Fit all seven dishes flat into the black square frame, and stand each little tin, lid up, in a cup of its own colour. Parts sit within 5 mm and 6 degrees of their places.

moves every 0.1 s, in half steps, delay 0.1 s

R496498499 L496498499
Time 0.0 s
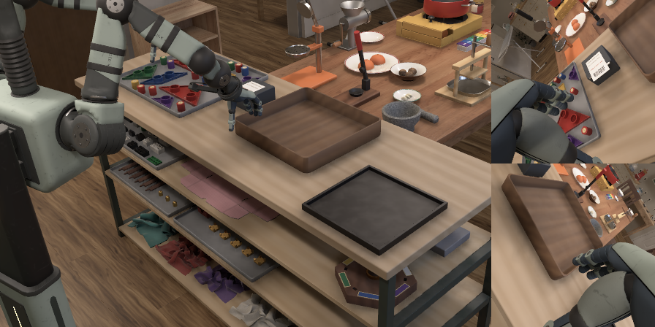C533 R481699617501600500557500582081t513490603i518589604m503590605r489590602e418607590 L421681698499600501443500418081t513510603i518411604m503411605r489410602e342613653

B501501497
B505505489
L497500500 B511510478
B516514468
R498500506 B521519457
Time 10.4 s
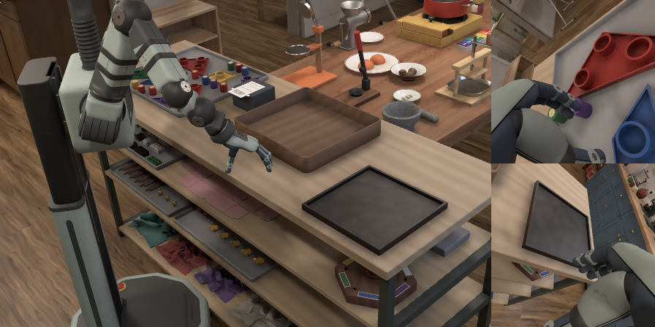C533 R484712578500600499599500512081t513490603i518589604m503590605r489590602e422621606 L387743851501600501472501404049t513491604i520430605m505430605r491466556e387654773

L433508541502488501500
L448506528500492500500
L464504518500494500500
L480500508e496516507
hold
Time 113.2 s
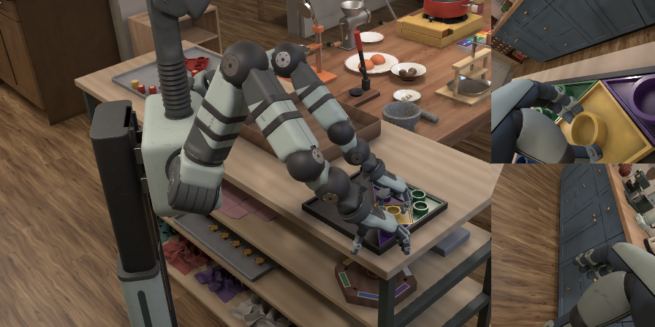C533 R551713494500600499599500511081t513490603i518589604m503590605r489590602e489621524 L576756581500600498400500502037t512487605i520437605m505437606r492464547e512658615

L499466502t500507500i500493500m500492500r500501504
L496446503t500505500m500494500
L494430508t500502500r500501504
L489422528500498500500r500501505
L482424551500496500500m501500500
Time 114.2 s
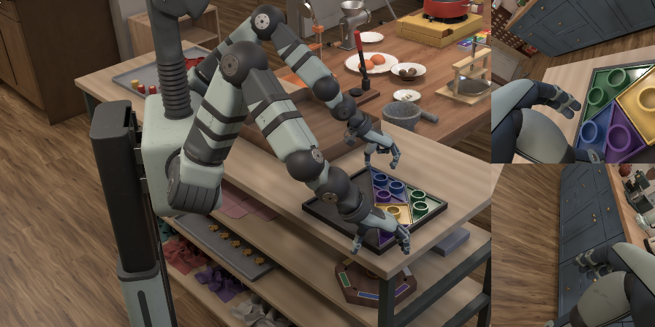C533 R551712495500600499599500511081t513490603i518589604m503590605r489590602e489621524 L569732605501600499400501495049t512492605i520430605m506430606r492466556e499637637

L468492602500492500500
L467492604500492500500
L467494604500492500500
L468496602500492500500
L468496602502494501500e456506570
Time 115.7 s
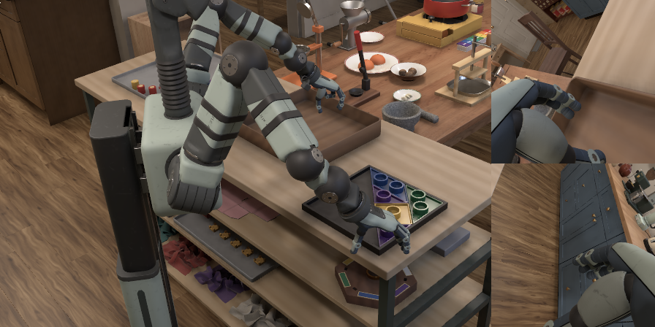C533 R551712495500600499599500511081t513490603i518589604m503590605r489590602e489621524 L543730692502600500404502473049t512492605i520430605m506430606r492466556e460643684

L467504597501492498500e477514516
L469504598500492500500e498498499
L469504598502492501500e515494492
L467504597502492501500e523498493
L467504599501492498500e527506499
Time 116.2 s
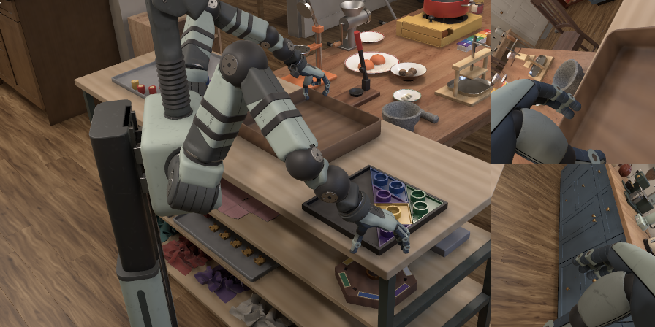C533 R551712495500600499599500511081t513490603i518589604m503590605r489590602e489621524 L535732719502600500406502466049t512492605i520430605m506430606r492466556e459644685

L466504601501492498500e522520510
L466506601501492498500
L468508596500492500500
L471508586502494501500
L475506572503494499500
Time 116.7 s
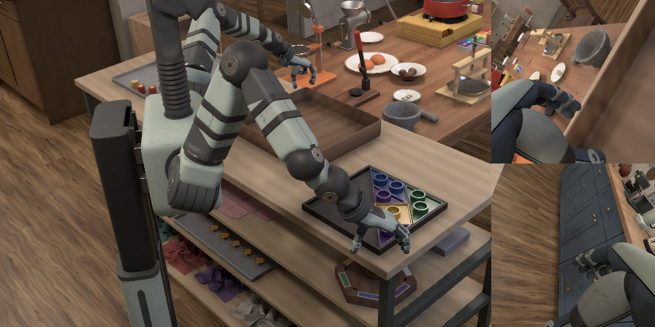C533 R551712495500600499599500511081t513490603i518589604m503590605r489590602e489621524 L528734744502600500408502460049t512492605i520430605m506430606r492466556e461653691

L481504555
L486504540500496500500
L491502518
hold
L497496496
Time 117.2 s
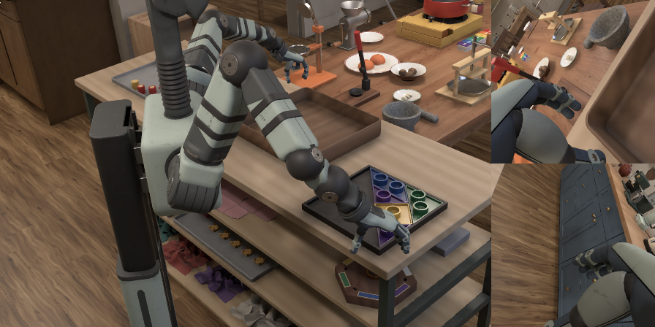C533 R551712495500600499599500511081t513490603i518589604m503590605r489590602e489621524 L524735756502600501409502458049t512492605i520430605m506430606r492466556e461660694

hold
hold
hold
L500498496
L501496494
hold
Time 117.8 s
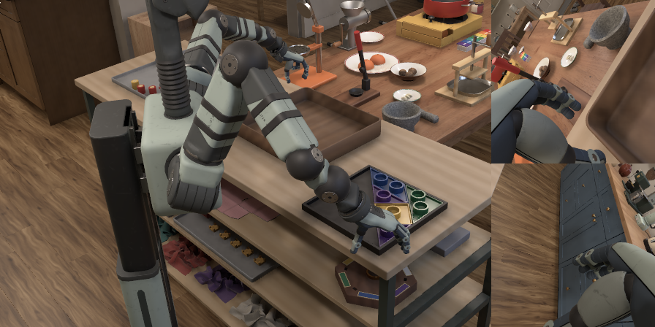C533 R551712495500600499599500511081t513490603i518589604m503590605r489590602e489621524 L525735755502600501409502458049t512492605i520430605m506430606r492466556e461659693

hold
hold
B500501500
B497504500
B493510500
B489516500
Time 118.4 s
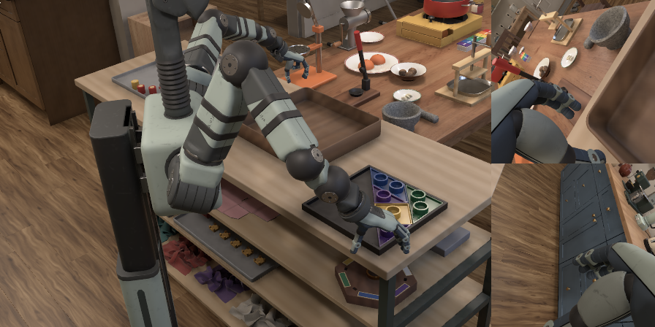C533 R550713496500600499599500511081t513490603i518589604m503590605r489590602e488621526 L524735757502600501409502458049t512492605i520430605m506430606r492466556e459659695

B486522500
B482528500
B478534500
B474539500
B471544500
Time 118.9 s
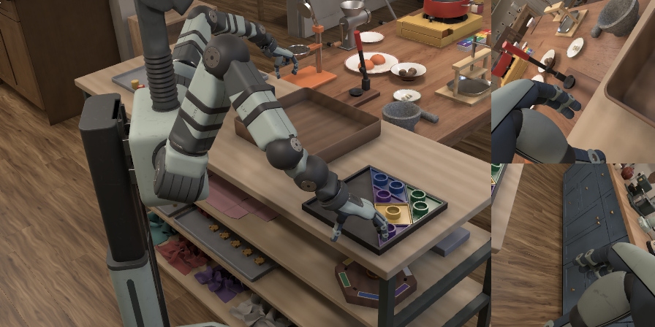C533 R539712509500600499599500511081t513490603i518589604m503590605r489590602e475621541 L513735770502600501409502458049t512492605i520430605m506430606r492466556e447659710

B469547500
B467550500
B464554500
B463557501
B462559501
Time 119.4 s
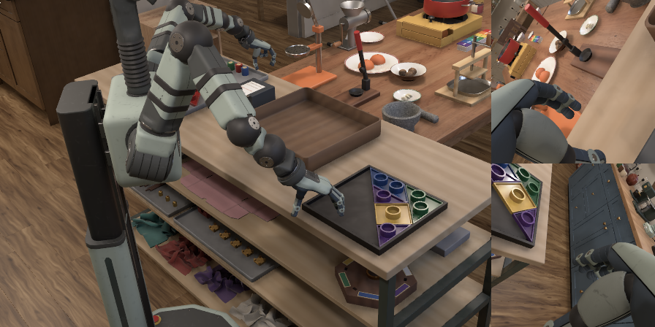C533 R518712535500600499599500511081t513490603i518589604m503590605r489590602e454621567 L492735795502600501409503458049t512492605i520430605m506430606r492466556e425659736

B461560500
B461559500
B461560500
B461559500
B462557500
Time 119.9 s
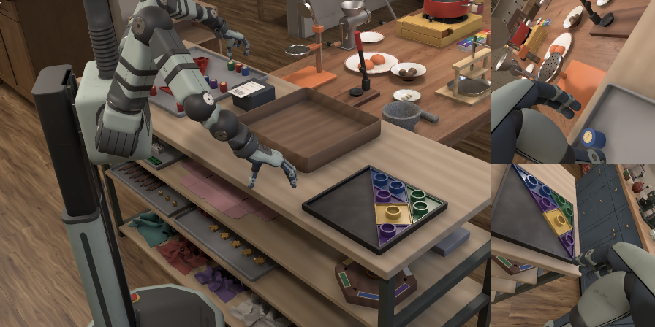C533 R491712568500600499599500511081t513490603i518589604m503590605r489590602e429621597 L464735828502600501409503458049t512492605i520430605m506430606r492466556e401659766

B463555500
B466551500
B469548500
B471545500
B474540500
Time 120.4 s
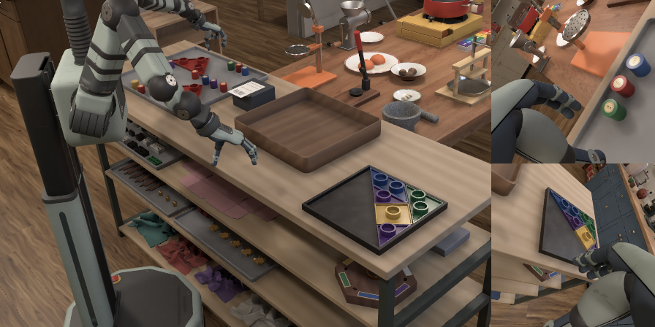C533 R471712592500600499599500511081t513490603i518589604m503590605r489590602e408621622 L445735852503600501409503458049t512492605i520430605m506430606r492466556e380659792

B477535501
B481530501
B484524500
B488518500
B492512500
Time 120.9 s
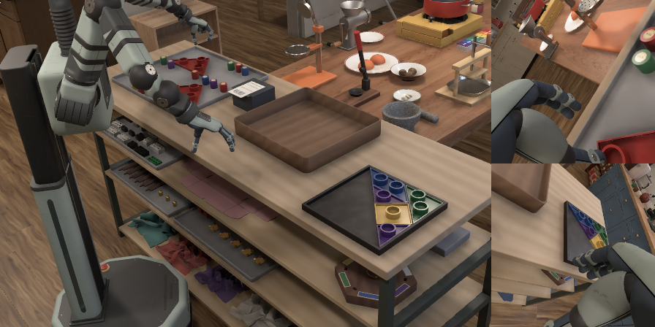C533 R458712608500600499599500511081t513490603i518589604m503590605r489590602e397621637 L431735869502600501410503457049t512492605i520430605m506430606r492466556e368659806

B497505500
hold
hold
hold
hold
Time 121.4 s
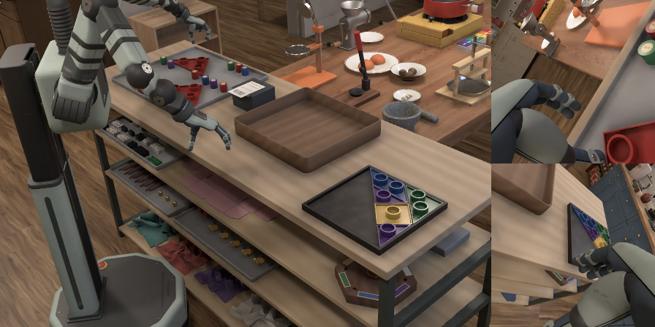C533 R458713609500600499599500511081t513490603i518589604m503590605r489590602e396621638 L431735869502600501410503457049t512492605i520430605m506430606r492466556e367659807

hold
hold
hold
hold
L496514498
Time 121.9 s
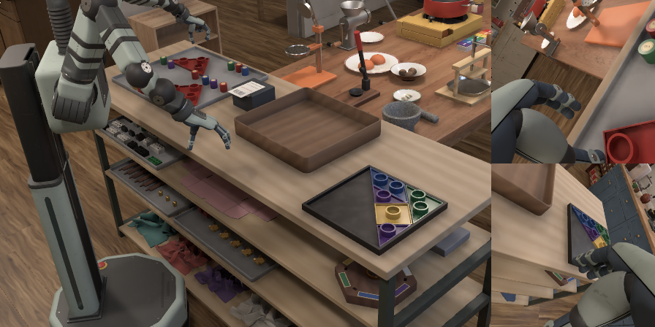C533 R457712609500600499599500511081t513490603i518589604m503590605r489590602e396621638 L430735870502600501410503457049t512492605i520430605m506430606r492466556e367659807

L494534499
L492546503
L494548504
L492540503
L492526503
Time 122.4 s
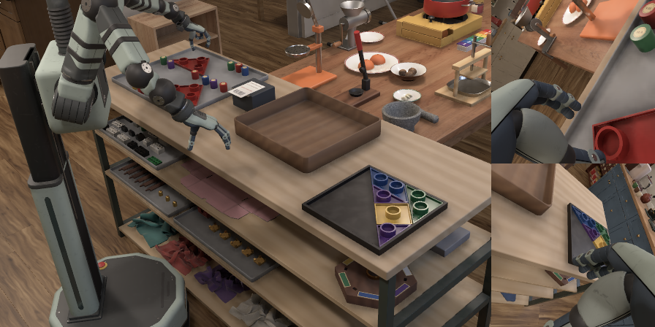C533 R457712609500600499599500511081t513490603i518589604m503590605r489590602e396621638 L429746870502600501409502458049t512492605i520430605m506430606r492466556e368667810

L494510499
hold
hold
L499498497
hold
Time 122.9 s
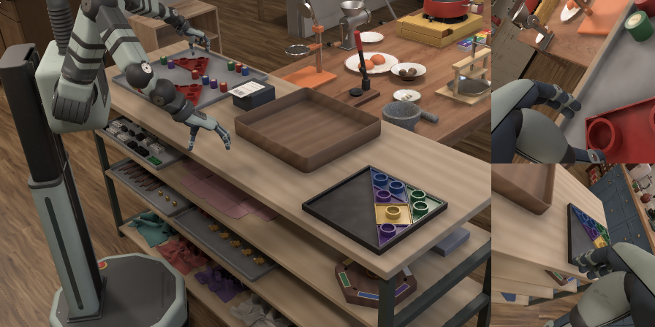C533 R457712609500600499599500511081t513490603i518589604m503590605r489590602e396621638 L429748871502600501409503458049t512492605i520430605m506430606r492466556e368668810

hold
L496516498502500501500
L495532497
L495536497
L497528496
